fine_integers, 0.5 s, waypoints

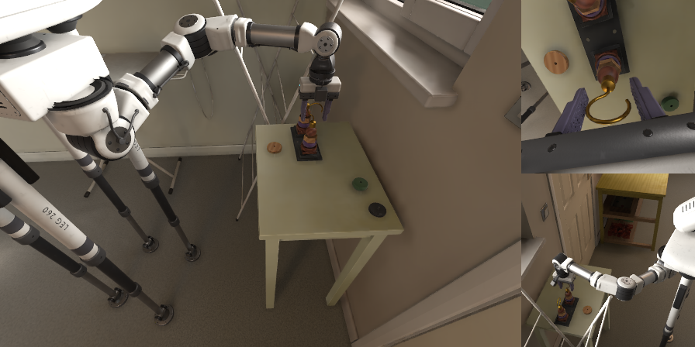R 704 336 157, 0 0 -100, 97 24 0, 58. Base. Camera 707 -333 580, -18 66 -73, 97 25 -2
70437,33566,15692,-19364,-24708,37,5771,0,0,0

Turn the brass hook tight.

70430,33572,15750,-4941,-31017,44,5771,-6,6,0
